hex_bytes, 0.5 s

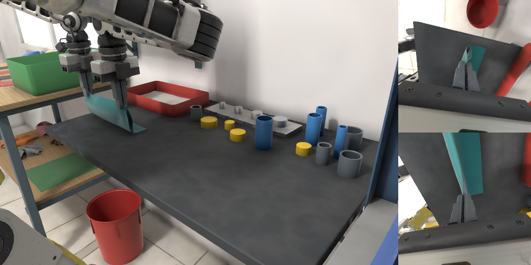R -220 249 767, 0 100 1, 70 0 71, 2. L -356 249 900, 0 100 0, 70 0 71, 2. Base. Camera 335, -2 41 91, 100 4 0

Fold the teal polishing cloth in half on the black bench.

80265C98C79B7F0805FFF80265399179F80E7ECFFF800800800
